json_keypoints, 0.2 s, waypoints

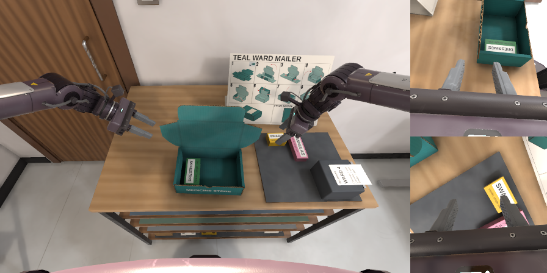R 572 -285 121, 12 27 -96, 91 -40 0, 68. L 548 188 179, -2 -77 -64, -100 3 0, 44. Base. Head 0 53. Camera 131 -1 688, 60 0 -80, 0 -100 0
{"right": {"points": [557.8, -317.2, 235.4, 531.8, -267.3, 120.8, 611.8, -302.7, 120.6]}, "left": {"points": [551.1, 280.2, 256.5, 516.3, 189.2, 179.4, 580.4, 187.5, 179.2]}, "base": [0.0, 0.0, 0.000], "head": [-0.001, 0.919]}

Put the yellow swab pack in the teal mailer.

{"right": {"points": [595.6, -331.0, 232.7, 557.2, -290.9, 117.7, 643.8, -303.6, 117.6]}, "left": {"points": [551.3, 280.6, 256.1, 516.5, 189.5, 179.3, 580.6, 187.7, 179.0]}, "base": [0.0, 0.1, 0.000], "head": [-0.003, 0.918]}
